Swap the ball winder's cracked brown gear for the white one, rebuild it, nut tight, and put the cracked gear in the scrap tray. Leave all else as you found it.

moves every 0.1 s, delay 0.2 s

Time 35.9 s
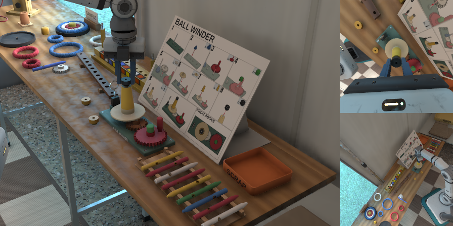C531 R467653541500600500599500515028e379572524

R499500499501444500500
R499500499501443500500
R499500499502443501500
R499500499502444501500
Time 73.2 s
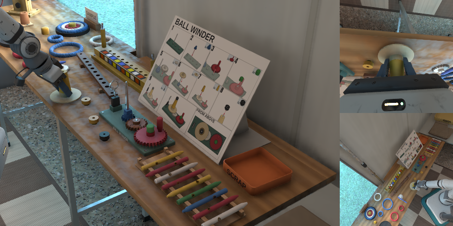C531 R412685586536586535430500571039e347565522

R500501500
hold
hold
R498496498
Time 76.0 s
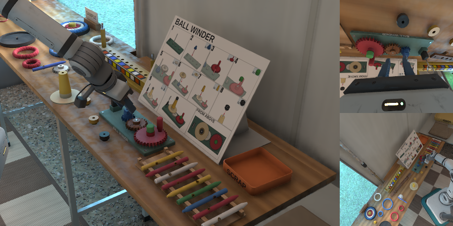C531 R470669528537584540428499569034e371569514

hold
hold
hold
R502507502
R503513504
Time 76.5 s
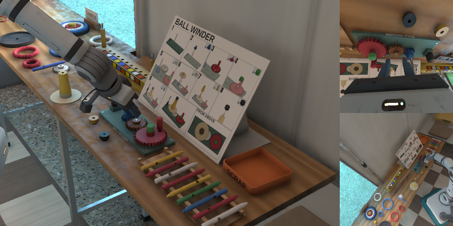C531 R471671528538584540428500569034e373570514

R505518506
R506518507
R506515506
R504511505
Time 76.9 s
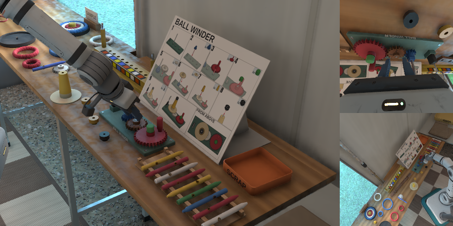C531 R473676530538584539428500569034e378572514

hold
hold
hold
R500501500500500499483
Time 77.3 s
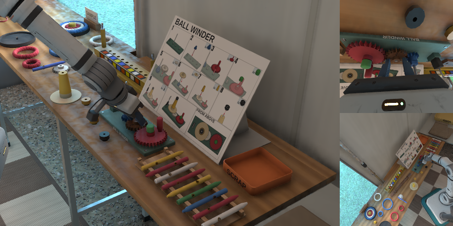C531 R474680531538584539428500569034e380573514

hold
hold
hold
hold
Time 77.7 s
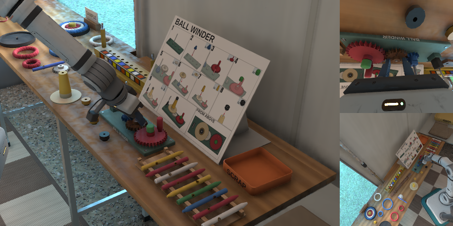C531 R474680531538584539428501569024e380573514

hold
hold
R500501500500500500494
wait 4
R500496500
R500491499
R500486499
R500484499500500500500
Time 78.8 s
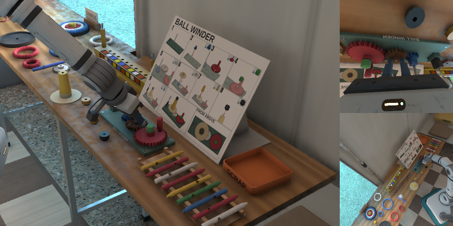C531 R474678532538584539428500569021e379572514

R501479498
R503475497500501501500
R511471492499504501500
R522468486499506501500
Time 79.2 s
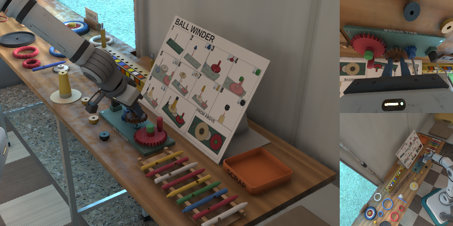C531 R475670531538584539428500569021e375571514

R532472479499509502500
R539480474499512502500
R543488471499513501500
R544493470499513501500
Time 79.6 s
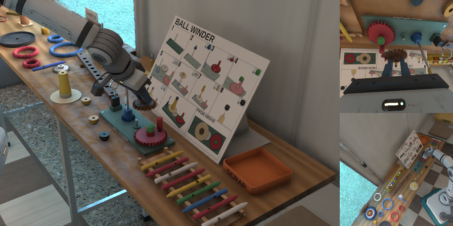C531 R485658524540585534436499577021e378572513

R545498470499514501500
R546501470499514500500
R545504470499513499500
R545506470499513499500
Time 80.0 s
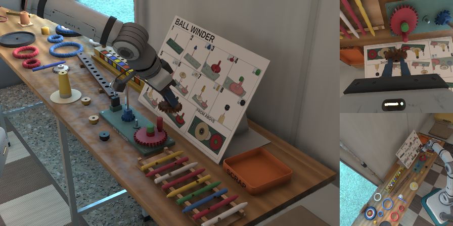C531 R504655511544586525452499588021e392579510

R545508470499514499500
R545511470500514499500
R545513471500513498500
R544514471500513498500
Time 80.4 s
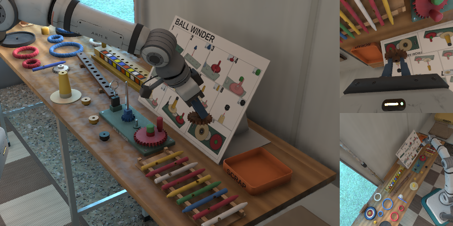C531 R523657498549586515471500596021e407590505

R543516471500513498500
R542519472500513497500
R537522476500510497500
R531522481500506498500
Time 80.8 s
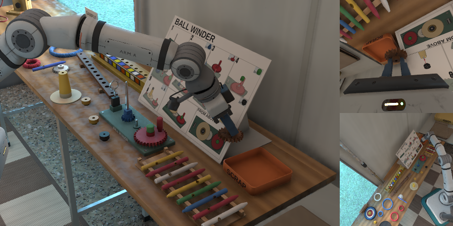C531 R542663485553585506489500599021e422608501

R520519488500503499500
R510515494
R502507498
hold
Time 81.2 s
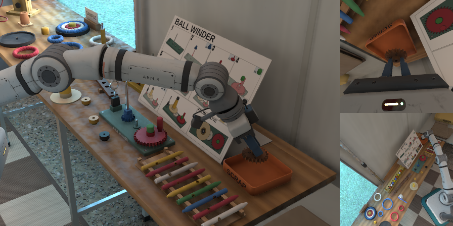C531 R553671477554584502498500600021e431623498

hold
hold
R498504498
R496508496
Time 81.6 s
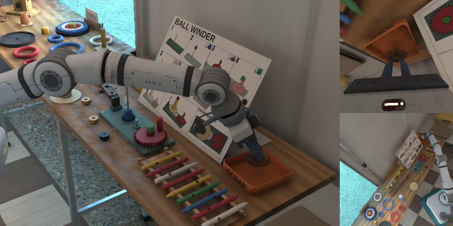C531 R553672477555584501498500600021e431623498

R496515496
R497519498
R499518500
R499513500
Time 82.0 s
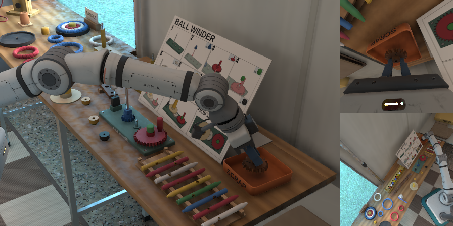C531 R552678476555584501497500600021e430622497

R499510500
R500508500500500500515
hold
hold
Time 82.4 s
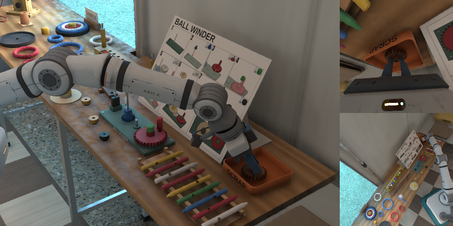C531 R552682476555584501497500600021e430623497

hold
hold
hold
hold
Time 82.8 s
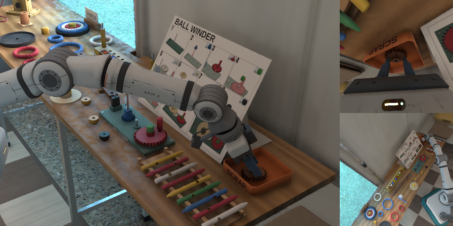C531 R552683476555584501497500600036e430623497

hold
R498494500
R496486500
R492473501
R488464504500499500500
R480458511498496501500
R472459519497494503500
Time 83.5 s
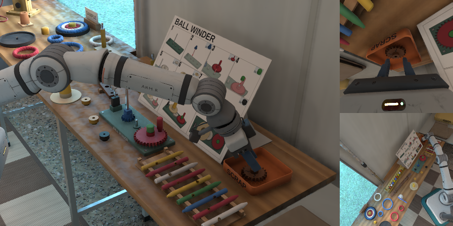C531 R550674476555584501497500600036e427616498

R466465527496491504500
R463472532496488505500
R461478536495485505500
R460483537495484506500
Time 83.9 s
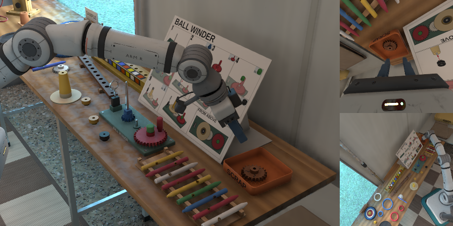C531 R537658485551586503487504599036e415599504

R459487539495483506500
R459491539495483506500
R458493540496482506500
R459495541497482506500
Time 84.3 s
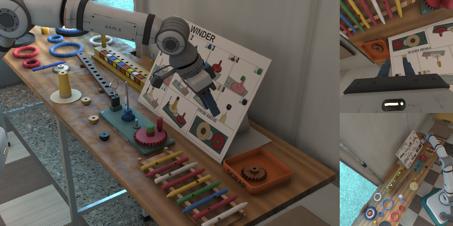C531 R521651502543590507463510592036e403586511

R459497541497482506500
R459499542497482505500
R459500541498482505500
R460501541498482505500
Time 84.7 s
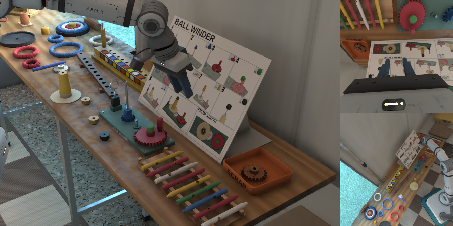C531 R503648520533594512439511579036e391578517

R460503541498482505500
R460503542499482504500
R460504542500482504500
R460505541500482504500
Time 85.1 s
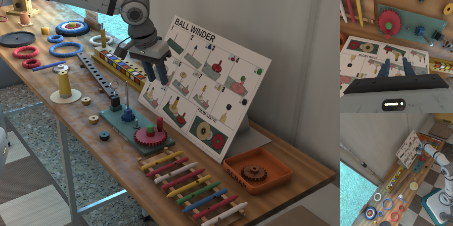C531 R486649538522596516420509560036e381573521

R460506542501482504500
R460506542501482504500
R460507541502481503500
R461507542502481503500
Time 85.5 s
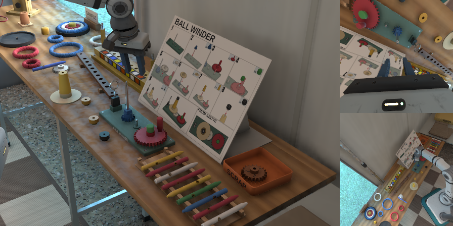C531 R469651556512597521407504536036e374571525

R461508542503482503500
R461509542503482503500
R461510541503482502500
R461510541504482502500
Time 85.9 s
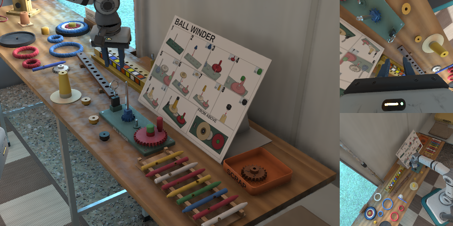C531 R453654575502597526400500510036e369569528

R461511542505482503500
R461511542505482502500
R462512542505482502500
R462513541506482502500
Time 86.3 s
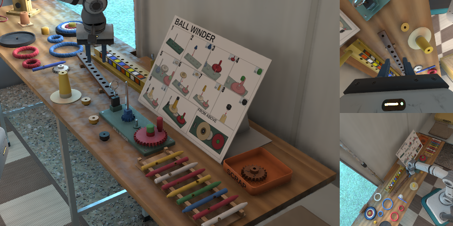C531 R436658593492595530402497483036e366569532

R462514541507483502500
R462514541507485501500
R463515541506487501500
R464518541504489501500
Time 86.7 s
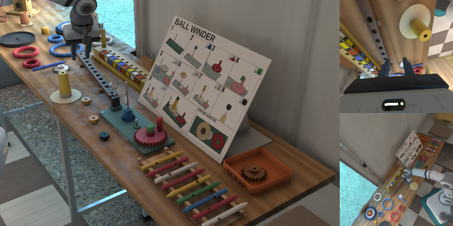C531 R420663611482592534410498457036e366570538

R467519538503492500500
R471519533503496500500
R480516523502498500500
R490513513
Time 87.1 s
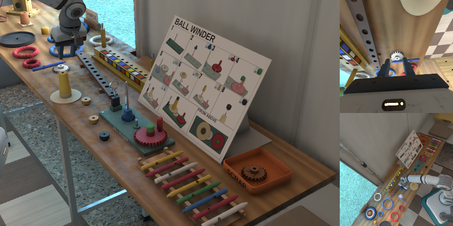C531 R405670628476590535417500445036e366573547

R496507505
R499503501
hold
hold
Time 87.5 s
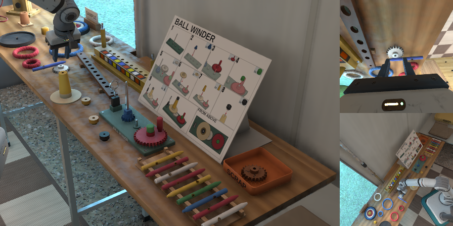C531 R401675633476590536417501444036e366574550

hold
R499507502500500501497
R498514505
R497520509500501500500
R497521509
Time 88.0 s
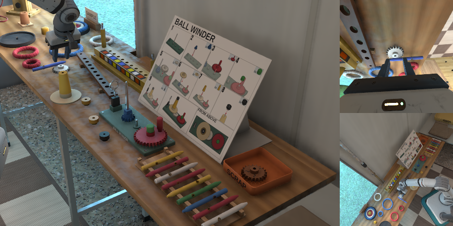C531 R401676633475590536417500444035e367575551

R497518507
R497512505
R498506502
hold
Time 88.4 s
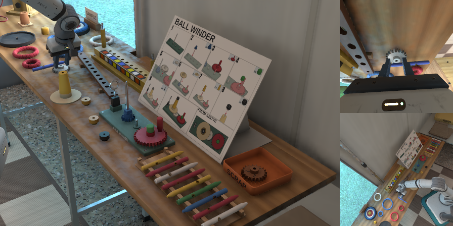C531 R400684637476590536417500444033e369577556

hold
R500501500500500500484
hold
hold
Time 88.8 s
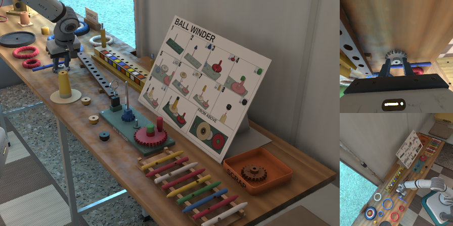C531 R399685637476590536417500444033e369577556

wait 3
R500500500500500500495
hold
hold
R500501500
hold
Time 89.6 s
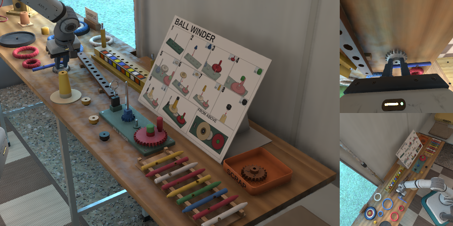C531 R399685637476590536417500444020e369577556

R501501499
R503500496
R505499492
R508499488
R509499486
R508497487
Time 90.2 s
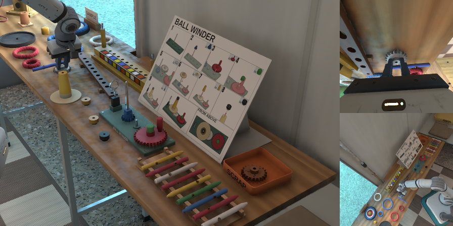C531 R401684634476590537417500444020e370577554

R507493487500501500500
R507484483500502500500
R507476476499503500500
R509470469498506500500
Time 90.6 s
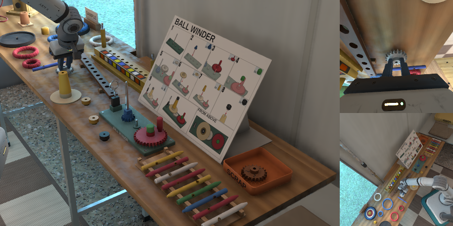C531 R405680628476590537416500446020e369574549

R511467464496510500500
R513466461495513499500
R514468460495515499500
R515471458496517499500
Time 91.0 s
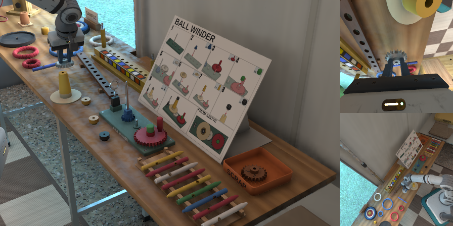C531 R409666613482591536410499457020e361569536

R516472457496517499500
R516474457496517499500
R517476457496518499500
R518478455497518499500
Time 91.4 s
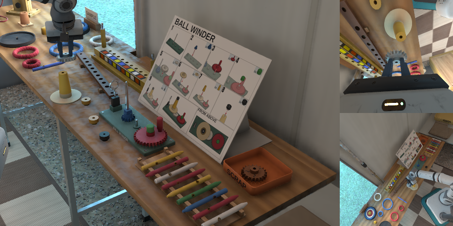C531 R415654595492593535402498481020e351565524

R519480454498517499500
R521483454498517499500
R522486453498518499500
R523488453499518499500
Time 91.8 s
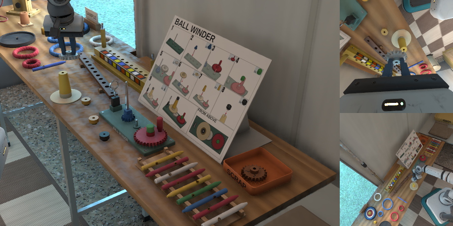C531 R423645575501594533400499507020e342565517

R524491453499518498500
R527495453500518498500
R528499453500518498500
R531505455501518498500
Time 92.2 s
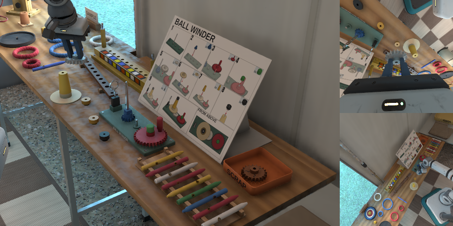C531 R433640555512594531406501533020e338565516

R533510457501517498500
R535516461502517498500
R537522466502518498500
R538529473503518498500
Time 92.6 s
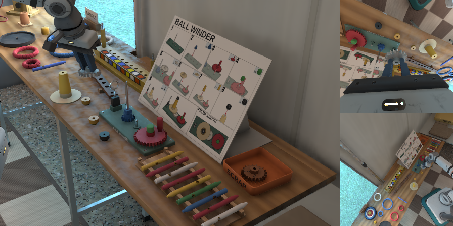C531 R445643536522593529417502556020e343565517

R539535480503517498500
R538540490503516498500
R536543499503514498500
R532542506503510498500
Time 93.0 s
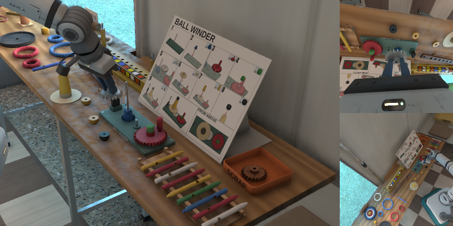C531 R461657527531591527433501574020e358566516

R527538509502507498500
R519528509
R511517507
R505508504
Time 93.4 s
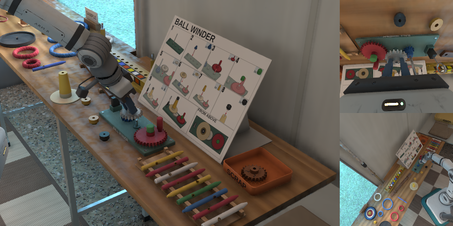C531 R472672530536590526442500581020e373570516

hold
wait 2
R500502500
R500505500
R499507500
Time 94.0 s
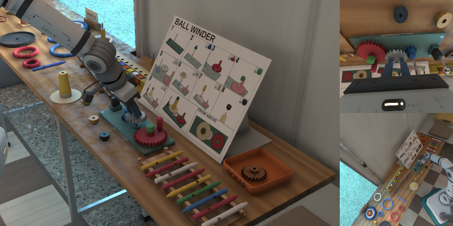C531 R474673531536590526442500581020e375571517

R499507500
R500506499
R499507499
R499507499
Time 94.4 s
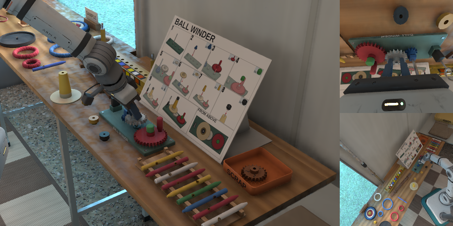C531 R474675531536589526442500581020e376571517

R499507500
R499508500
R499507499
R499506499
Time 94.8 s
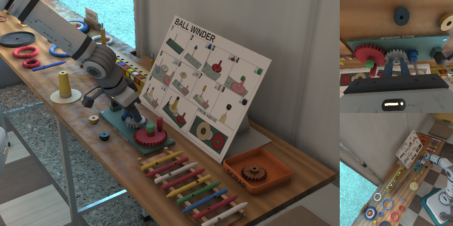C531 R474678531536590526442500581020e377571517

R499506500
R499506500
hold
hold
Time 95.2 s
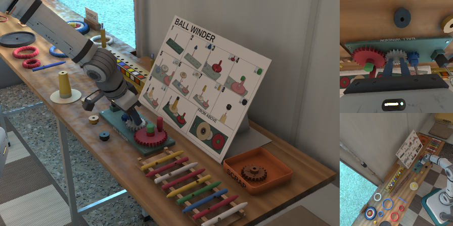C531 R474680531536590526442500581020e378572517

R500501500
hold
hold
hold
hold
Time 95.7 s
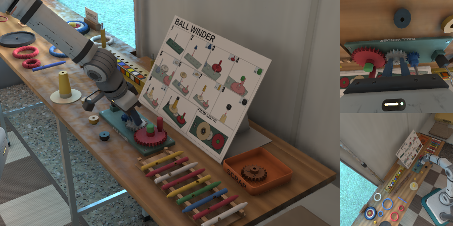C531 R474680531536590526442500581020e379572517

hold
R499501500500500500512
hold
hold
R500501499
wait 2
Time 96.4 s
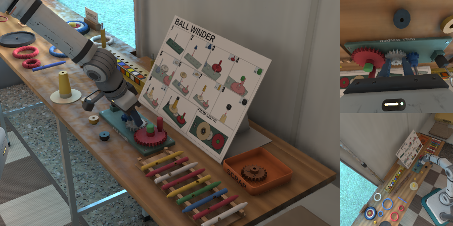C531 R473680531536590526442500581032e378572517

hold
hold
R498495499
R495488497
R489479497
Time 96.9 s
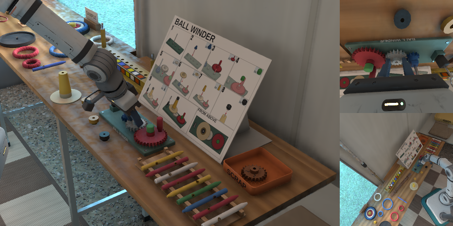C531 R473679530536590526442500581032e378572517

R482474499500500500504
R470472507500499500500
R460475516501498500509
R455479523501497500500
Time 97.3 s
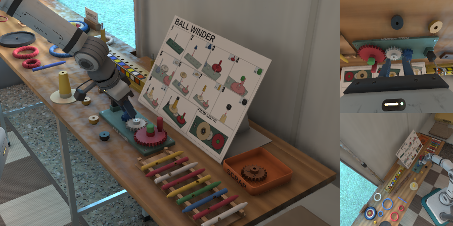C531 R465669531536590526441500581034e365568517

R454484527501497500505
R453488529501497499500
R453490530501496499504
R454493531501496500500
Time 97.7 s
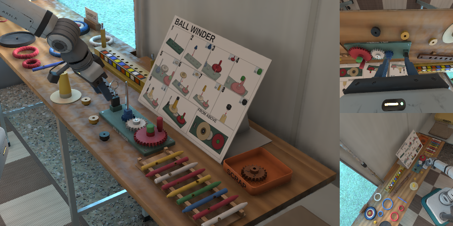C531 R446661542536589529438500579046e344565517

R455495532501497500505
R454497533501497499500
R454498534501496499505
R455501534501496500500
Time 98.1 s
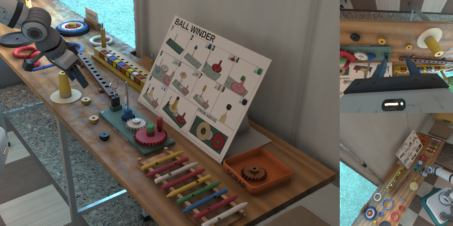C531 R427658556536588531435500576055e326566511

R458504535501497500500
R462508533
R468512530500498500500
R480514522
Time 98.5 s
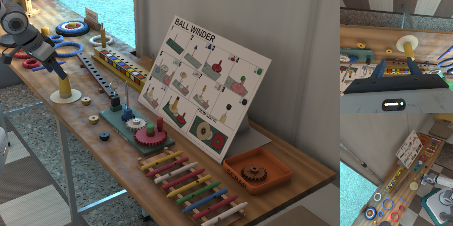C531 R409659571536587534431500573060e321568501

R491513514501499500503
R497509507
hold
hold
